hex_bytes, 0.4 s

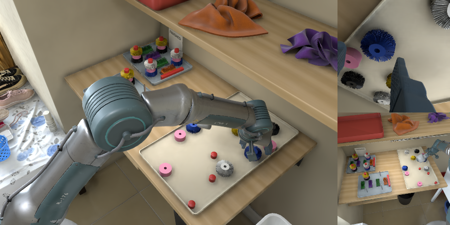R 250 752 606, 15 90 40, -94 0 35, 63. Base. Camera 816, -1 70 71, 100 1 0

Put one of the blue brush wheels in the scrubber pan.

7F97EF98B8008008004C2800800800
